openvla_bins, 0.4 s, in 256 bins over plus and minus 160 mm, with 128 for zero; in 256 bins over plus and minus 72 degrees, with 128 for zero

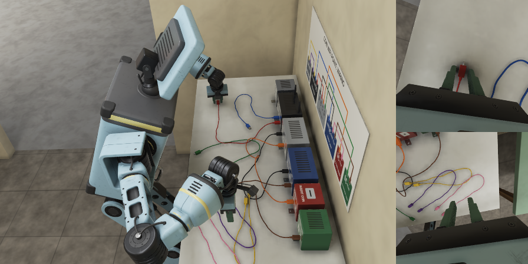R 107 272 1242, 15 76 63, -6 65 -76, 28. L 111 -175 2100, 8 49 87, 99 -11 -3, 28. Base. Camera 2042, -9 -76 -65

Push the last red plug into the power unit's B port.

128 128 128 128 128 128 65 128 130 130 128 128 128 0 128 128 128
